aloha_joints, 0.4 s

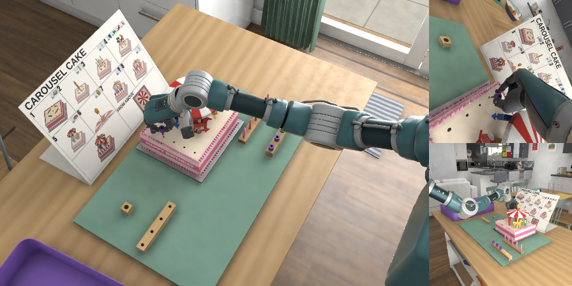R joints 50 13 -30 59 28 -62 -15, 738 -112 127, 11 -18 -98, 87 50 0, 4, tips 16 33 125, 16 59 126, 7 44 66, -10 42 59, -22 40 54. Torso joints 785. Base. Camera 225 450 1143, 29 -48 -82, -86 -52 0
[0.865, 0.219, -0.524, 1.033, 0.484, -1.075, -0.267, 0.04, 0.016, 0.033, 0.125, 0.016, 0.059, 0.126, 0.007, 0.044, 0.066, -0.010, 0.042, 0.059, -0.022, 0.040, 0.054, 0.785, 0.000, 0.000, 0.000]

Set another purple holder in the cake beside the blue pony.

[0.853, 0.218, -0.526, 1.027, 0.478, -1.054, -0.267, 0.00, 0.016, 0.039, 0.123, 0.017, 0.053, 0.124, 0.007, 0.044, 0.066, -0.010, 0.042, 0.059, -0.022, 0.040, 0.054, 0.785, 0.000, 0.000, 0.000]
